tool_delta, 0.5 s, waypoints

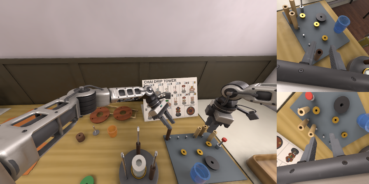R 342 384 283, -2 100 1, -37 0 -93, 33. L 168 401 311, 61 64 -47, -61 0 -79, 33. Base. Camera 551, 0 54 84, 100 0 0

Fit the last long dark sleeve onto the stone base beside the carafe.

R505497503500503503500 L499497507
